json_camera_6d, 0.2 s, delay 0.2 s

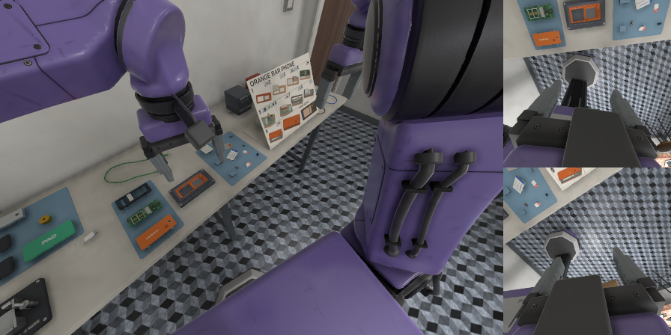R 227 -190 457, 0 62 79, 88 -37 29, 94. L -113 -9 335, 0 61 79, 88 -37 29, 94. Base. Head -28 52. Camera 1414, 0 -61 -79
{"right": {"position": [0.227, -0.190, 0.457], "rotation": [-0.470, -0.695, 0.544, 0.883, -0.370, 0.290], "gripper": 0.094}, "left": {"position": [-0.113, -0.009, 0.335], "rotation": [-0.471, -0.696, 0.542, 0.882, -0.372, 0.289], "gripper": 0.094}, "base": [0.000, 0.000, 0.000], "head": [-0.490, 0.908]}

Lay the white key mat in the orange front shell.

{"right": {"position": [0.227, -0.189, 0.455], "rotation": [-0.470, -0.697, 0.542, 0.883, -0.371, 0.289], "gripper": 0.094}, "left": {"position": [-0.112, -0.008, 0.333], "rotation": [-0.471, -0.697, 0.541, 0.882, -0.372, 0.289], "gripper": 0.094}, "base": [0.049, 0.004, 0.156], "head": [-0.490, 0.908]}
